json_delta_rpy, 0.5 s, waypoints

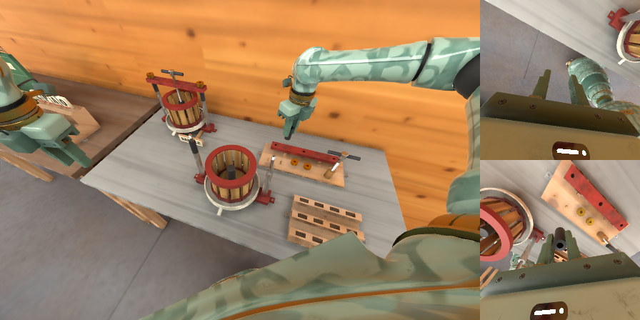R 481 -328 1017, 1 0 -100, 21 -98 0, 21. L 479 270 1093, -1 0 -100, -41 -91 0, 36. Base. Camera 129 -24 1393, 59 -20 -78, -32 -95 0

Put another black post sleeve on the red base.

{"right": {"position": {"x": -43.7, "y": 48.7, "z": 92.8}, "rotation": {"roll": 0.0, "pitch": 0.4, "yaw": 0.0}, "grip": 0.01}, "left": {"position": {"x": -0.1, "y": -0.1, "z": 0.1}}, "base": {"forward": -0.1, "left": -0.2, "turn_left": 0.0}}
